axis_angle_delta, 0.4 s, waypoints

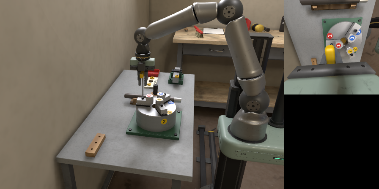R -26 -489 219, 0 0 -100, -6 100 0, 17. Base. Camera 1021 -273 677, -88 -18 -44, -20 98 0

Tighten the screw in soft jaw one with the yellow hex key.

position: 0.1 0.0 0.0; rotation: 0.00 0.00 -1.00 54.2; gripper: 0.0
base: 0.0 0.0 0.0
